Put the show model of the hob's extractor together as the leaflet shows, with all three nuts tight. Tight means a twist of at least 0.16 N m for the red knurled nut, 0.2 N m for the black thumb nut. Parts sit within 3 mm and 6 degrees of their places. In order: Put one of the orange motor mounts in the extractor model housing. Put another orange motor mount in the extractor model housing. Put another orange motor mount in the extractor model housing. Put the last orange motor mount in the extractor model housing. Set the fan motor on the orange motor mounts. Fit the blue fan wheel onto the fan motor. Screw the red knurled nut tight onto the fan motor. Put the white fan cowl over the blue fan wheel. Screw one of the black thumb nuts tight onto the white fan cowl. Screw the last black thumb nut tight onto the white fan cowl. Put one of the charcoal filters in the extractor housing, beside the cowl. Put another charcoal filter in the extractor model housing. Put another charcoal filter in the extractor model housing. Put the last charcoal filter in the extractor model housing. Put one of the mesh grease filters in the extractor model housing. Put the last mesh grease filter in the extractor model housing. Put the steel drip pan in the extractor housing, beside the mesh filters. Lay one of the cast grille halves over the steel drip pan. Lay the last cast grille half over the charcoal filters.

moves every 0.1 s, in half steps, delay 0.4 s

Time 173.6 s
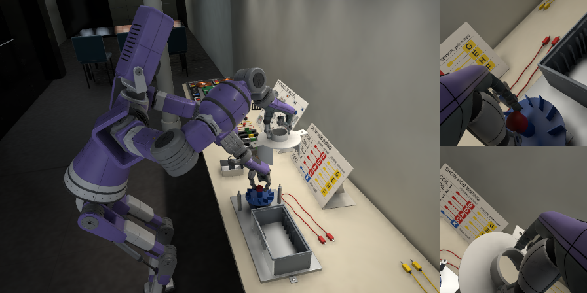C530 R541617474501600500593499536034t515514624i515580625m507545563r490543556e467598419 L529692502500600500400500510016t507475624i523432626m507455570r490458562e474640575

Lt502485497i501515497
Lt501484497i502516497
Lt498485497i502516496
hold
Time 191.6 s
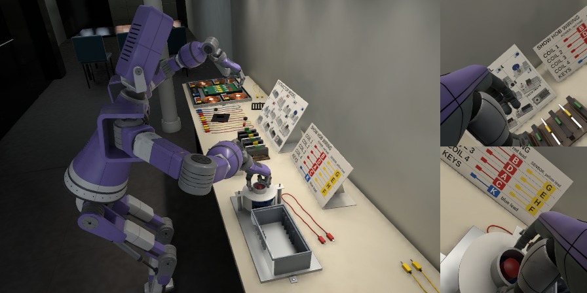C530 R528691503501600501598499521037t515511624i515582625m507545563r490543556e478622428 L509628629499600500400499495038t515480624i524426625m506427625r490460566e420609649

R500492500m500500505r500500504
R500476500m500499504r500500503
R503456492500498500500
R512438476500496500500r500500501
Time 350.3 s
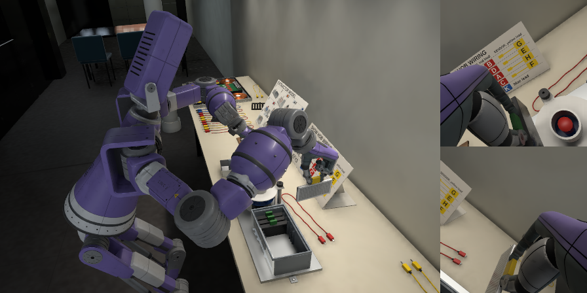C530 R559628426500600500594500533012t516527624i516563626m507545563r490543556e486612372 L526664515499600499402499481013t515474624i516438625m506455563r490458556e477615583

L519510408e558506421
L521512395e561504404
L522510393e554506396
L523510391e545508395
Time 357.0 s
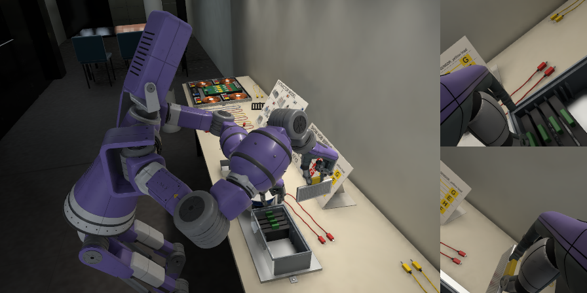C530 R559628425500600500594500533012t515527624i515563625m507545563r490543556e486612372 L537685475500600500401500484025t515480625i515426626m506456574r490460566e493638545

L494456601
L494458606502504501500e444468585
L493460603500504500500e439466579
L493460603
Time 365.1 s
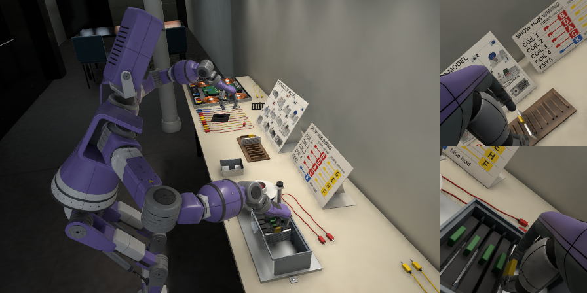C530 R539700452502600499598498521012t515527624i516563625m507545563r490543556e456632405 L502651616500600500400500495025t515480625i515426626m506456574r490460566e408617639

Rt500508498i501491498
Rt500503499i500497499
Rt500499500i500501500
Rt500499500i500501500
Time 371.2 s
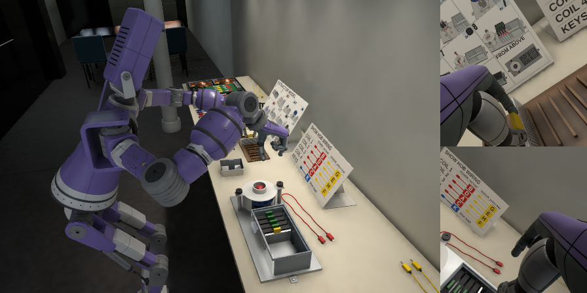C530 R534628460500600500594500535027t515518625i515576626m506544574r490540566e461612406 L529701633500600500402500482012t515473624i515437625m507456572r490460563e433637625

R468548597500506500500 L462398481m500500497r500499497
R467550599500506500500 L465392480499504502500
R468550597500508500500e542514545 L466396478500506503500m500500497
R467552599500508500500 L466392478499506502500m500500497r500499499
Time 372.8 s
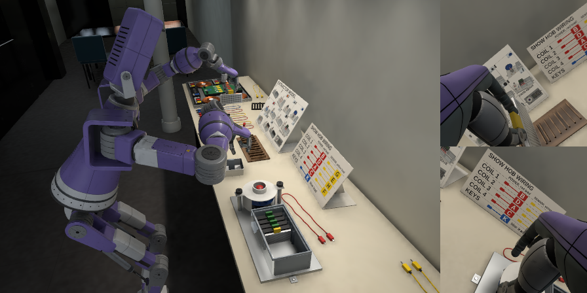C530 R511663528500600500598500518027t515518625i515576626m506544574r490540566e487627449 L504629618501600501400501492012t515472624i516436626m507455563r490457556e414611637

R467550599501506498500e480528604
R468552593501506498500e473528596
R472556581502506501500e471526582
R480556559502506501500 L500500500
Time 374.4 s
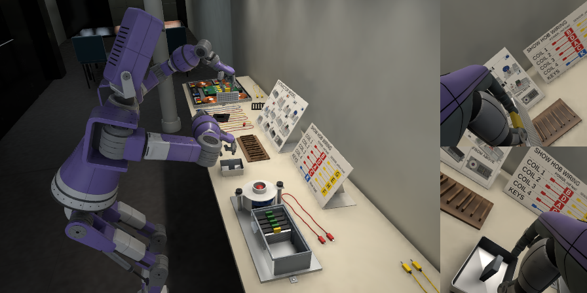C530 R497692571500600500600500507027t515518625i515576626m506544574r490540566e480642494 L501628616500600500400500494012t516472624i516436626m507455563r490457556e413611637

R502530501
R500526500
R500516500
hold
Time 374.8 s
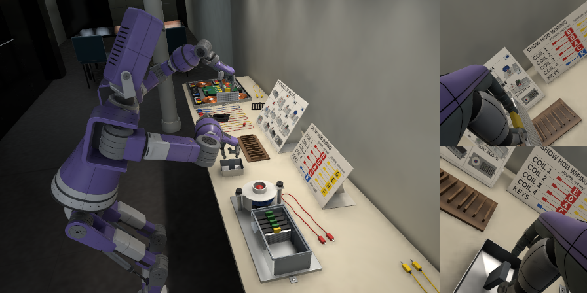C530 R501698574500600500600500508027t515518625i515576626m506544574r490540566e479644496 L501628616500600500400500494012t516472624i516436626m507455563r490457556e413611637

hold
hold
Rt500507500i499495500
hold
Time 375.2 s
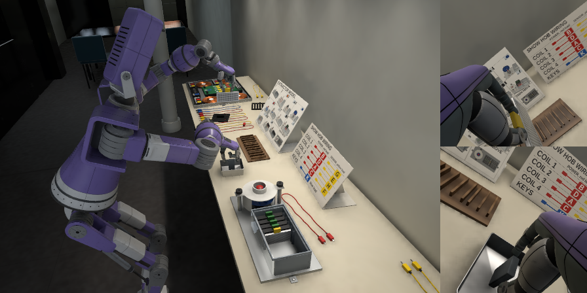C530 R501703574500600500600500508027t515518625i515576626m506544574r490540566e477646496 L501628616500600500400500494012t516472624i516436626m507455563r490457556e413611637

Rt500507500i500494500
Rt500506500i500494500
Rt500506500i500494500
Rt500502499i500498499
Rt501508498i501493498m500500499
Rt501514496i502486496m500500497r500500497
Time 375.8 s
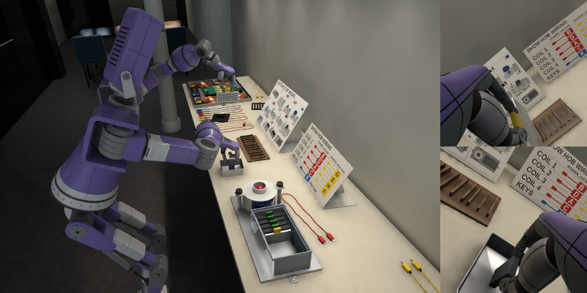C530 R501703574500600500600500508018t515525625i515571626m506543574r490540566e477646496 L501628616500600500400500494012t516472624i516436626m507455563r490457556e413611637

Rt502518494i503482495
Rm500500497r500500497
R500488497m500500497r500500497e507488497
R502470494t501517495m500500497
R509450474500498500500m500500497r500500497
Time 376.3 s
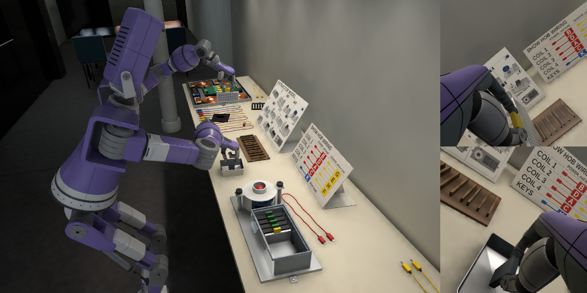C530 R501703574500600500600500508013t515527625i515568625m506544573r490540565e477646496 L501628616500600500400500494012t516472624i516436626m507455563r490457556e413611637

R517438446499496502500
R525432420499494502500m500500497r500501497
R528436409499494502500e537466403
R529440403500492500500m500500497r500501498e530464396
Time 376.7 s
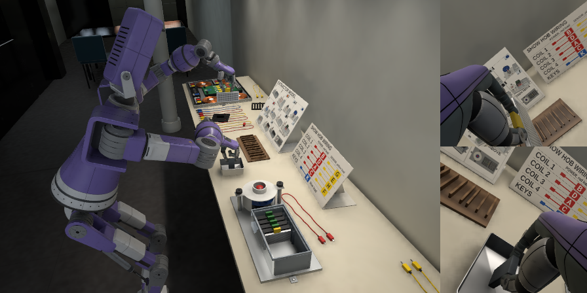C530 R502701573501600500600499508013t515528624i516568625m506544569r490540561e478645496 L501628616500600500400500494012t516472624i516436626m507455563r490457556e413611637

R530442399500492500500e520466392
R530446396499494502500m500501498r500501499e512468390
R530450396499494502500e504468395
R529450400499494502500e495468396
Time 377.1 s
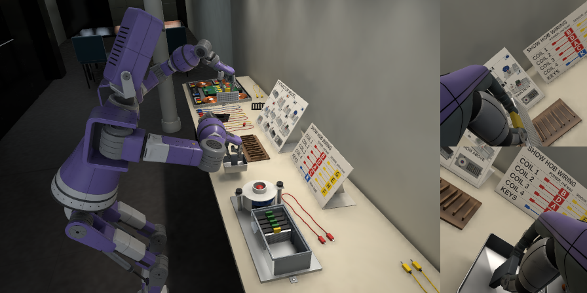C530 R506687557500600500599500512013t515528624i516568625m506544565r490541557e486638476 L501628616500600500400500494012t516472624i516436626m507455563r490457556e413611637

R531448397500492500500e486466395
R531452397499492502500e480466397
R532452396500494500500e471466399
R530456399500494500500e464470406
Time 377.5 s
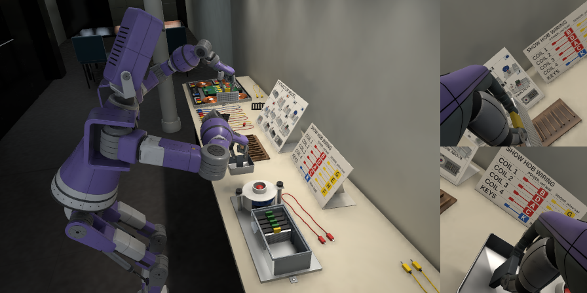C530 R511678539500600500599500516013t515528624i516568625m506545563r490542556e488633459 L501628616500600500400500494012t516472624i516436626m507455563r490457556e413611637

R530454399500494500500e459470409
R530458396499494502500e454470416
R529460398499494502500t503517495r500501500
R531456394500494500500
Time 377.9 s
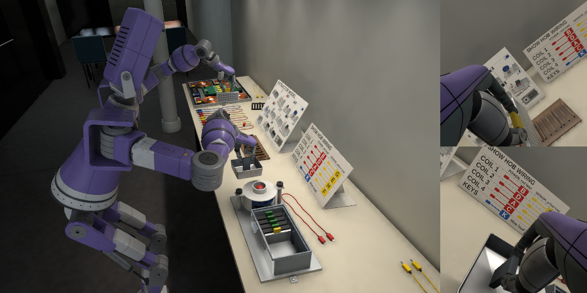C530 R518668518500600500598500521013t515528624i516568625m506545563r490542556e483626438 L501628616500600500400500494012t516472624i516436626m507455563r490457556e413611637

R531460394500494500500
R532460396500494500500
R532460393500494500500
R529464398500492500500
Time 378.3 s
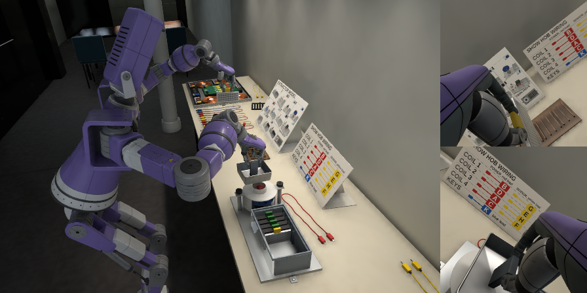C530 R524659498500600500597500526013t515528624i516568625m506545563r490543556e474620420 L501628616500600500400500494012t516472624i516436626m507455563r490457556e413611637

R527474404500492500500 Lt500490497i501512496
R522492425500494500500
R514516456
R506524485499498502500
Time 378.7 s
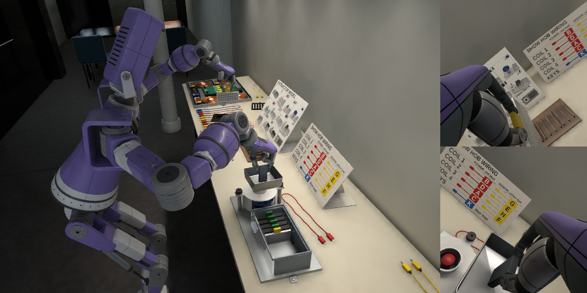C530 R530651476500600500595500530013t516528624i516568625m506545563r490543556e463617408 L501628616500600500400500494012t516472624i516436626m507455563r490457556e413611637

hold
hold
hold
B500500499
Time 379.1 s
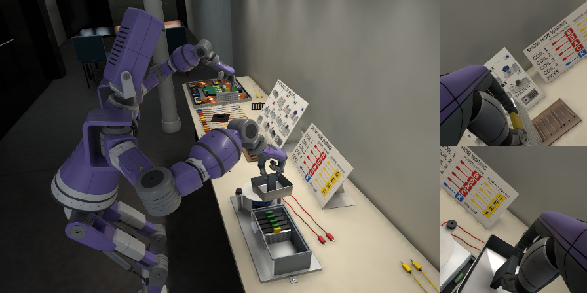C530 R534649460500600501594500534013t516528624i516568625m506545563r490543556e456616403 L501628616500600500400500494012t516473624i515437625m507455563r490457556e413611637

R500500500 B501498492
B503496478
B505493461
B506491447
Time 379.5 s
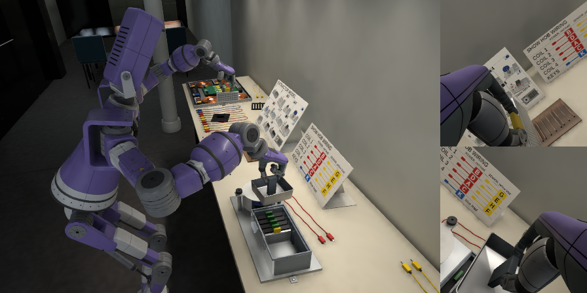C530 R534651460499600500594501535013t516528624i516568625m506545563r490543556e456617403 L501628616500600500400500494012t515473624i515437625m507455563r490457556e413611637

B507489436
B508487427
B508486423
B508487427
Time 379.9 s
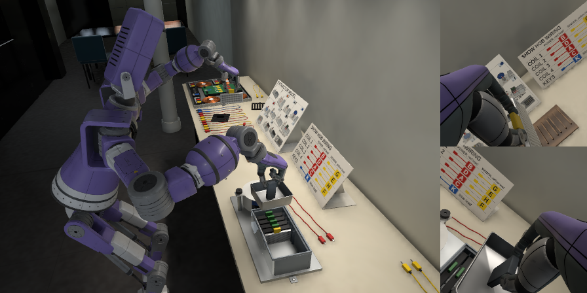C530 R532651451499600500596501529013t516528624i516568625m506545563r490543556e452617398 L508628609500600500400500499012t515473624i515437625m507455563r490457556e421611634

B508488431
B507490441
B505492453
B503495469
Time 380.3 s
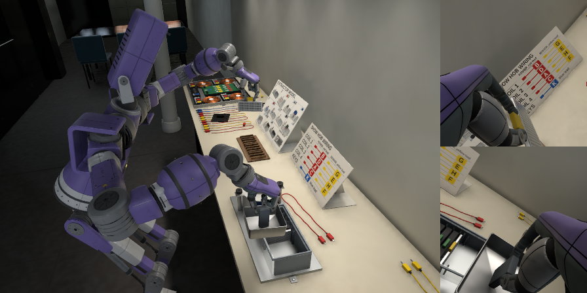C530 R522652418499600500599501510013t516528624i516568625m506545563r490543556e432617383 L529628578499600500402499519012t515473624i515437625m507455563r490457556e449611621

B501497484
hold
hold
hold
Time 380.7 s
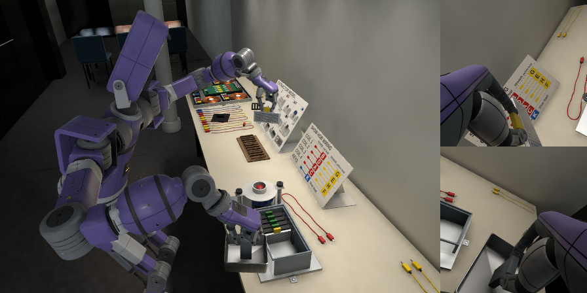C530 R507652392499600501600501493013t516528624i516568625m506545563r490543556e412617373 L542628548499600500407499536012t515473624i515437625m507455563r490457556e470611604

hold
Rt501516496
hold
hold
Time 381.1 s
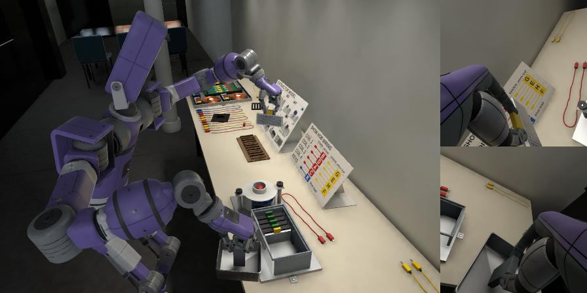C530 R504652388499600501599501490013t516528624i516568625m506545563r490543556e409617371 L543628543500600500408500538012t515473624i515437625m507455563r490457556e473611601

hold
L500508483500496500500
L498518462500494500500
L497530434500488500500
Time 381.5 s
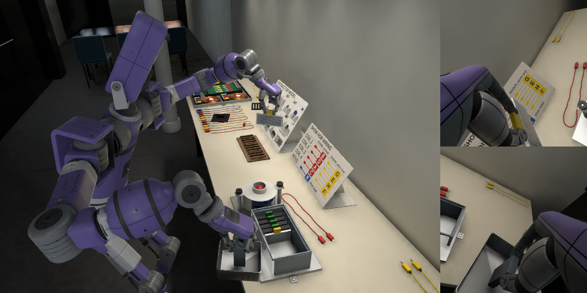C530 R504652388499600500599501490013t516528624i516567625m506545563r490543556e409617371 L543628543500600500408500538012t515473624i515437625m507455563r490457556e473611601

L497538417500486500500
L495544403500482500500
L496546399500482500500
L494546398500482500500e550510433
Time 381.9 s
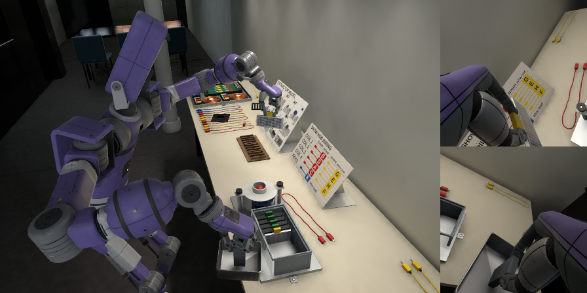C530 R504652388499600500599501490013t516528624i516567625m506545563r490543556e409617371 L543629540500600500407500536012t515473624i515437625m507455563r490457556e475611600

L496546399500482500500e548510429
L496546402501482498500e547512420
L496548402501482498500e544518414
L496546399498482499500e538516412
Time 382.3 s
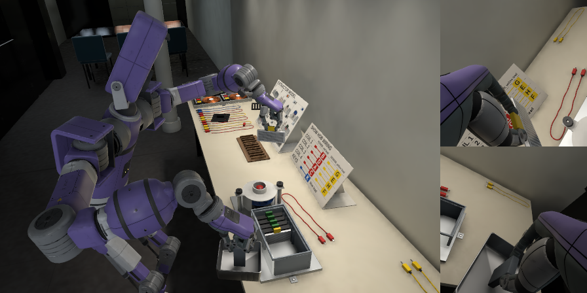C530 R504652388499600500599501490013t516528624i516567625m506545563r490543556e409617371 L542638522499600500403499525012t515473624i515437625m507455563r490457556e484614590

L496548399498484499500
L496546399500484500500
L495546401500484500500
L494548398501484498500
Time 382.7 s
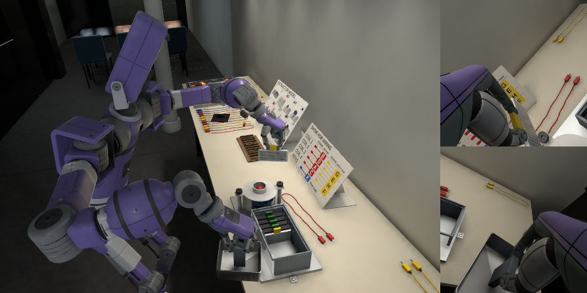C530 R504652388499600500599501490013t516528624i516567625m506545563r490543556e409617371 L542647501500600501401500513012t515473624i515437625m507455563r490457556e493617574

L495546401500484497500e506518391
L495546401498484499500e499514391
L495546403498484499500e490514393
L497552412500484500500
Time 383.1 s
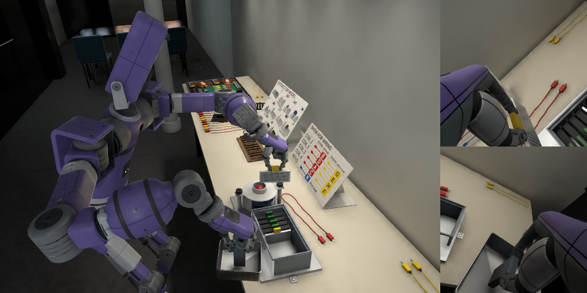C530 R504652388499600500599501490013t516528624i516567625m506545563r490543556e409617371 L541657481499600500400499501012t515473624i515437625m507455563r490457556e499621554

L496554426501486498500
L500550456500488497500
L498540482498492499500
L501524498
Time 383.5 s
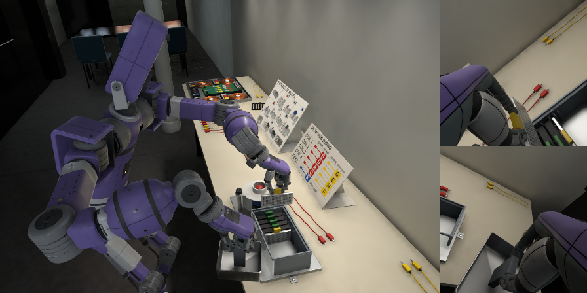C530 R504652388499600500599501490013t516528624i516567625m506545563r490543556e409617371 L540667460500600500401500489012t515473624i515437625m507455563r490457556e499624532

hold
hold
hold
L502504497504500498500
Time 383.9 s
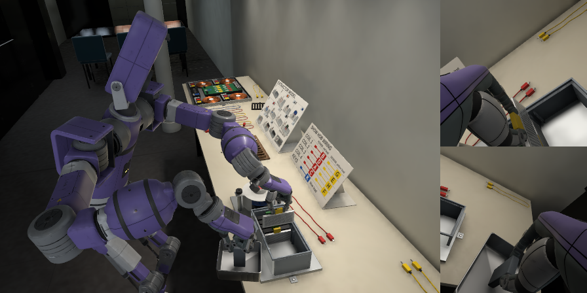C530 R504652388499600500599501490013t516528624i516567625m506545563r490543556e409617371 L539676450500600500402500480012t515473624i515437625m507455563r490457556e495629518

L505512493508500496500
L503524492507500497500
L500534497
L500534500
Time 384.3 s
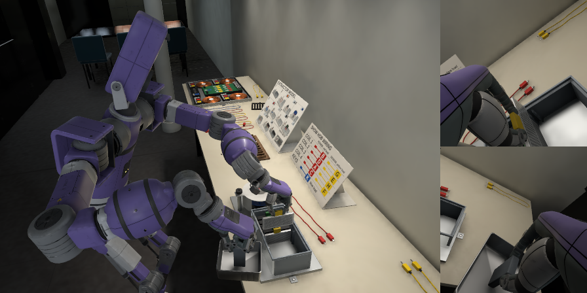C530 R504652388499600500599501490013t516528624i516567625m506545563r490543556e409617371 L539678450500600500402500480012t515473624i515437625m507455563r490457556e495629518

L502526501
L502518501
L500516500
L498510499
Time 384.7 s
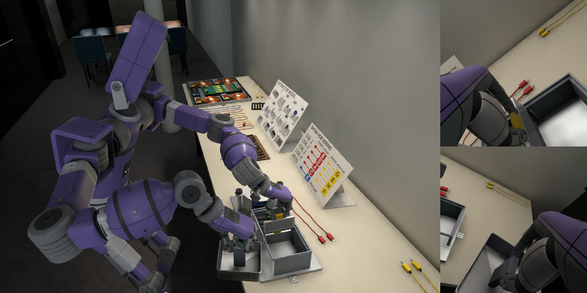C530 R504652388499600500599501490013t516528624i516567625m506545563r490543556e409617371 L540682449501600504402502480012t515473624i515437625m507455563r490457556e493631515

hold
hold
hold
L499516502
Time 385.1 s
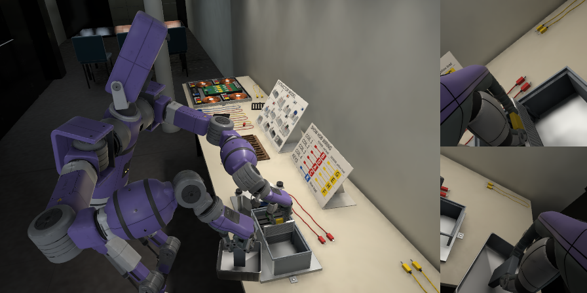C530 R504652388499600500599501490013t516528624i516567625m506545563r490543556e409617371 L540687449501600504402502480012t515473624i515437625m507455563r490457556e492633515

L499532502t501488497i502510497e497508498
L499544502
L500542500
L500540500
L500532500
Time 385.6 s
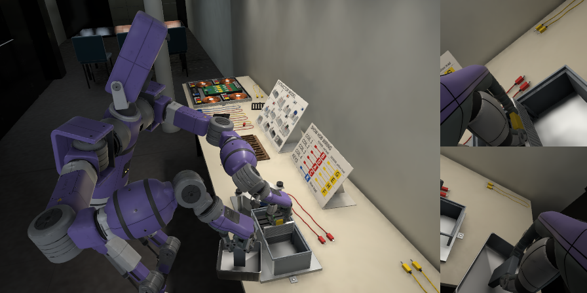C530 R504652388499600500599501490013t516528624i516567625m506545563r490543556e409617371 L540688449501600504402502480012t515473624i515437625m507455563r490457556e492634515

L500522500
L499516502
hold
L500502500
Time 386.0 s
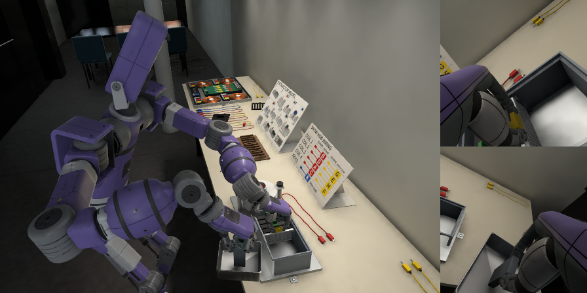C530 R504652388499600500599501490013t516528624i516567625m506545563r490543556e409617371 L540697449501600504402502480012t516473624i516437625m507455563r490457556e491638514

hold
hold
Lt501492499i501508498
Lt500497499i500503499
